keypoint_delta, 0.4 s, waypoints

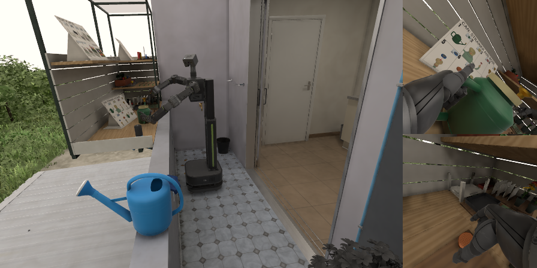R -684 462 2508, -38 87 -31, -63 0 78, 51, tips 12 -4 105, 12 82 106, 6 37 62, -8 34 55, -18 33 50. L -594 495 2000, -10 -1 100, 100 1 10, 0, tips 57 -79 67, 19 -36 49, 4 -35 44, -10 -35 44, -24 -39 53. Base. Camera 594, -2 34 94, 100 5 0

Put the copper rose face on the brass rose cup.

R497533541486499508499498507t500501500m500500500r500500499l500500500 L500500500500502501500502501t497498500i500498498m500497499r500499498l500500498 B500500500
